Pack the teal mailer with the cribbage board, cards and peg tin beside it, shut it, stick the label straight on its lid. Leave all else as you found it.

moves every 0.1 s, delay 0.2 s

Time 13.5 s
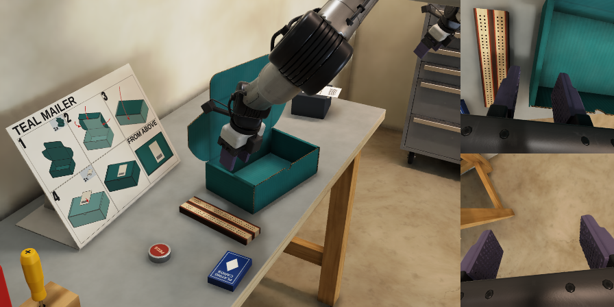C530 R672657701467587536572499570094e690611602 L502662519479596520569500572040e530569447

L500506503
L499513505500501500500
L499520507e498515511
L498523508
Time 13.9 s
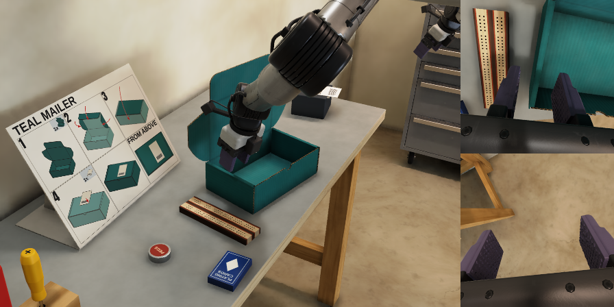C530 R672657701467587536572499570094e690611602 L501664520479596520569500572040e530570447

L497524507
L497523504
L498519502
L499514501
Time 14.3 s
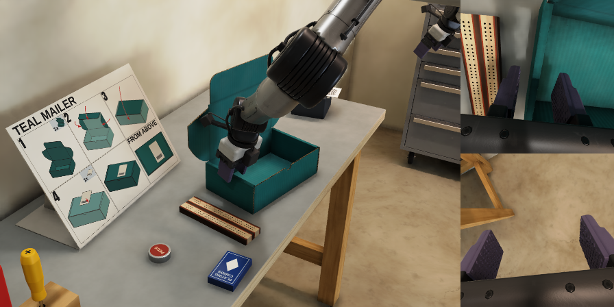C530 R672657701467587536572498570094e690611602 L501674523479596520570500572040e530577452

L499508501
hold
hold
L500499499500500500460
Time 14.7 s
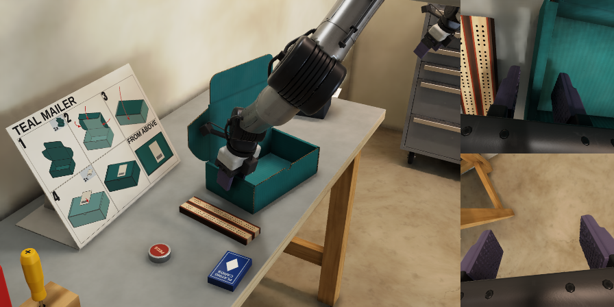C530 R672657701467587536572499570094e690611602 L500679523479596520570500572040e530582455

hold
hold
hold
hold
hold
